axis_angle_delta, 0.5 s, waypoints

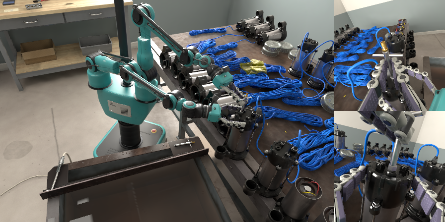R 245 790 252, -26 96 -5, 97 26 0, 99. L 241 771 339, 46 82 -34, 87 -48 0, 11. Camera 1182 760 1031, -70 -27 -66, -37 93 2

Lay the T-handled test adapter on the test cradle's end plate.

right position: -0.2 0.2 -0.1; rotation: -0.96 -0.26 -0.06 0.6; gripper: 8.0
left position: 0.0 0.2 0.4; rotation: -0.18 -0.59 -0.79 0.1; gripper: 0.0
